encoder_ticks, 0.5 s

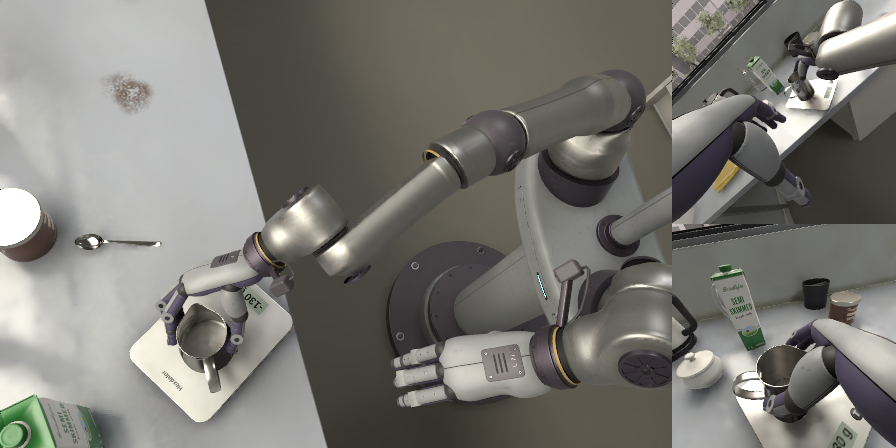R joints -28 75 37 -35 26 78, 782 146 949, 21 64 -74, 95 -30 0, 69, tips 17 7 137, 26 91 138, 6 95 138, -15 92 133. L joints -19 2 115 -45 40 42, 468 240 1083, 0 0 -100, -100 0 0, 106, tips 17 12 136, 28 -115 137, 6 -116 138, -18 -116 134. Camera 714 303 1784, -17 -35 -92, -98 12 13
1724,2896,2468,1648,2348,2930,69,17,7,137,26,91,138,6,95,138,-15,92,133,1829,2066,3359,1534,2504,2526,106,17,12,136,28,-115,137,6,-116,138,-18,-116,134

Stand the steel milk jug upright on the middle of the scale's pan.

1724,2897,2469,1647,2348,2931,90,16,-5,137,27,106,138,5,107,138,-17,107,133,1829,2066,3359,1534,2504,2526,106,17,12,136,28,-115,137,6,-116,138,-18,-116,134
